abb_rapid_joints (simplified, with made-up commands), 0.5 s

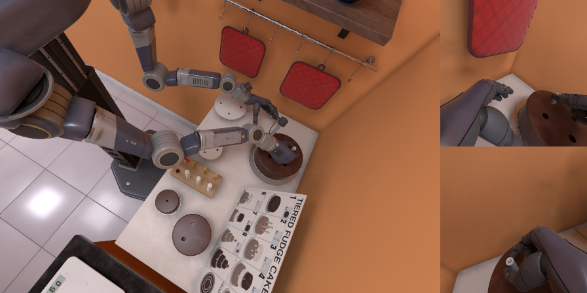R joints -17 52 -29 29 -28 -31 129, 751 58 115, 54 59 -60, 71 -70 -5, 10, tips 16 29 124, 16 63 125, 7 45 63, -10 43 56, -22 42 51. L joints -30 13 37 83 16 -33 41, 618 154 111, 54 -63 -56, -76 -65 1, 96, tips 15 12 123, 21 -106 124, 4 -106 125, -13 -107 122, -28 -104 102. Torso joints 636. Base. Camera 461 -346 851, -1 40 -92, 96 25 10
T_ROB_R: MoveAbsJ [-17.4,52.1,-29.0,28.6,-27.7,-31.4,129.2], v10, fine, tool0;
T_ROB_R: g_MoveTo 9.5;
T_ROB_R: Set_thumb [15.6,29.3,124.1];
T_ROB_R: Set_index [15.9,62.6,125.1];
T_ROB_R: Set_middle [6.6,45.0,62.7];
T_ROB_R: Set_ring [-10.3,43.2,56.0];
T_ROB_R: Set_little [-22.0,41.9,50.8];
T_ROB_L: MoveAbsJ [-29.7,12.6,37.2,83.2,16.3,-32.9,41.2], v10, fine, tool0;
T_ROB_L: g_MoveTo 96.0;
T_ROB_L: Set_thumb [15.1,12.0,123.1];
T_ROB_L: Set_index [21.1,-105.7,124.2];
T_ROB_L: Set_middle [4.0,-106.2,125.3];
T_ROB_L: Set_ring [-12.5,-106.9,121.5];
T_ROB_L: Set_little [-28.1,-104.4,102.2];
Set_torso [636.3];
Set_base [0.0,0.0,0.0];

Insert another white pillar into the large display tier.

T_ROB_R: MoveAbsJ [-16.4,51.2,-28.6,32.5,-25.5,-33.5,125.6], v40, fine, tool0;
T_ROB_R: g_MoveTo 16.3;
T_ROB_R: Set_thumb [15.2,25.5,124.1];
T_ROB_R: Set_index [14.9,68.6,125.1];
T_ROB_R: Set_middle [6.7,44.4,71.1];
T_ROB_R: Set_ring [-10.2,40.6,62.7];
T_ROB_R: Set_little [-22.0,40.2,57.5];
T_ROB_L: Set_thumb [15.0,11.9,123.1];
